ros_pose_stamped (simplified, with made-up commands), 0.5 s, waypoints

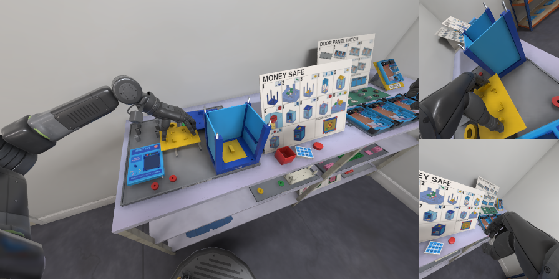R 498 -351 304, 25 -9 -96, 91 -33 26, 20, tips 15 29 124, 21 64 125, 4 64 125, -13 65 121, -28 67 109. L 501 216 97, 0 0 -100, -48 88 0, 96, tips 15 11 123, 21 -102 125, 4 -99 125, -13 -99 122, -27 -97 106. Base. Head 12 38. Camera 154 17 471, 67 16 -73, 20 -98 -3
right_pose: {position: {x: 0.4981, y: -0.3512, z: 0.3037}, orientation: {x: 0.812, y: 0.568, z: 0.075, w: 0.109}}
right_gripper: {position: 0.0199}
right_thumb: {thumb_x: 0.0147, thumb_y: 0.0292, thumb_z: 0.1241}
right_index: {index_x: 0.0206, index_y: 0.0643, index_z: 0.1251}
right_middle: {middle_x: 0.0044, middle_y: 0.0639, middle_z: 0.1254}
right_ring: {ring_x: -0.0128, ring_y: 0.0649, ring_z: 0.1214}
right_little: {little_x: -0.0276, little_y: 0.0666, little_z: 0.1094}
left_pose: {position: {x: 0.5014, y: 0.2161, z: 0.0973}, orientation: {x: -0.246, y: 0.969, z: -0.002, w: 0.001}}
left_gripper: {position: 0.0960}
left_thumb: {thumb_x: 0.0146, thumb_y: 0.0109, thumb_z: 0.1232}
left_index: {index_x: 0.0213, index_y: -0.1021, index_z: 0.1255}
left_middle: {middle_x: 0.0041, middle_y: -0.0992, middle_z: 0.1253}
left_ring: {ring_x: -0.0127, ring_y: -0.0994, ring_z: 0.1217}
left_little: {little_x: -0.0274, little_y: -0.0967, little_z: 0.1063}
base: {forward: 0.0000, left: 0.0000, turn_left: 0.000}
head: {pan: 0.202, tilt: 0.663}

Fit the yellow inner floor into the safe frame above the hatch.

right_pose: {position: {x: 0.4980, y: -0.3511, z: 0.3036}, orientation: {x: 0.812, y: 0.568, z: 0.075, w: 0.109}}
right_gripper: {position: 0.0197}
right_thumb: {thumb_x: 0.0147, thumb_y: 0.0291, thumb_z: 0.1241}
right_index: {index_x: 0.0209, index_y: 0.0637, index_z: 0.1251}
right_middle: {middle_x: 0.0044, middle_y: 0.0634, middle_z: 0.1254}
right_ring: {ring_x: -0.0127, ring_y: 0.0650, ring_z: 0.1214}
right_little: {little_x: -0.0279, little_y: 0.0663, little_z: 0.1096}
left_pose: {position: {x: 0.5017, y: 0.2057, z: 0.2395}, orientation: {x: -0.246, y: 0.969, z: -0.002, w: 0.000}}
left_gripper: {position: 0.0810}
left_thumb: {thumb_x: 0.0145, thumb_y: -0.0049, thumb_z: 0.1272}
left_index: {index_x: 0.0212, index_y: -0.0935, index_z: 0.1274}
left_middle: {middle_x: 0.0041, middle_y: -0.0927, middle_z: 0.1255}
left_ring: {ring_x: -0.0128, ring_y: -0.0957, ring_z: 0.1224}
left_little: {little_x: -0.0276, little_y: -0.0970, little_z: 0.1056}
